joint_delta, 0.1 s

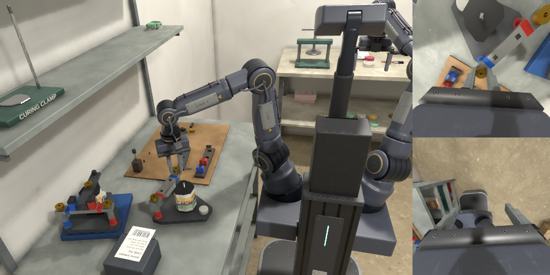R joints -24 19 7 56 -21 115 24, 418 -153 311, 0 0 -100, 0 -100 0, 110. L joints 56 -14 -60 94 -3 75 94, -122 519 116, 0 0 -100, -51 86 0, 24. Torso joints 355. Base. Camera -953 124 799, 81 26 -53, 27 -96 -7

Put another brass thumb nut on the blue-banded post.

R500500500499500501500500 L471489485501484499409496 B500500500
